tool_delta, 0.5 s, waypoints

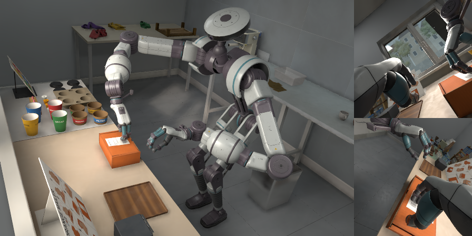R -195 942 1474, -6 99 12, 46 13 -88, 47, tips 21 24 153, 30 91 154, 6 91 154. L -22 892 1303, -67 61 -42, 52 79 32, 26, tips 22 -35 153, 29 -81 154, 6 -81 155. Base. Camera 1784, 5 48 87, 99 -11 0

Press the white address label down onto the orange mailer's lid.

R500498494501500500518t500494500i500513501m500512501 L500500501500500500514t500507500i500493500m500493500 B500500500
